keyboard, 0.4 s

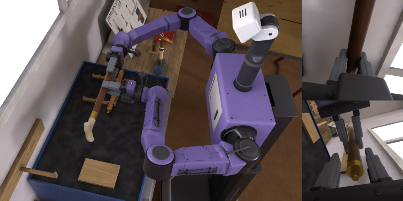R -112 1007 894, -21 -1 -98, -5 -100 2, 46. L -127 1005 821, -98 1 21, -1 -100 0, 23. Base. Camera 1237, 5 80 60, 100 -6 0

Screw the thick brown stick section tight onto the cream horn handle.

R> d1 f1 w3 i1 j5 x1 L> a2 r1 s10 x23
